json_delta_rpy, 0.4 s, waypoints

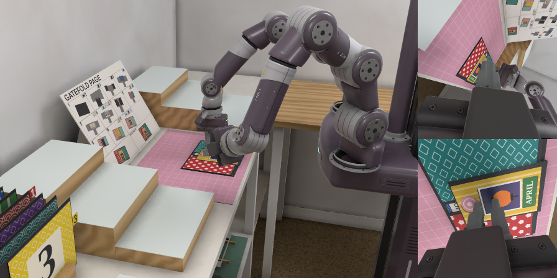R 493 -45 32, -6 0 -100, -100 4 6, 16. L 446 226 156, 59 -60 -53, 37 -38 85, 0. Base. Camera 189 1340 713, 21 -89 -41, -97 -23 2

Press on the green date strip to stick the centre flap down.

{"right": {"position": {"x": -93.3, "y": 1.3, "z": -2.2}, "rotation": {"roll": -0.1, "pitch": 0.2, "yaw": 0.0}}, "left": {"position": {"x": -0.5, "y": 0.1, "z": 0.2}}}
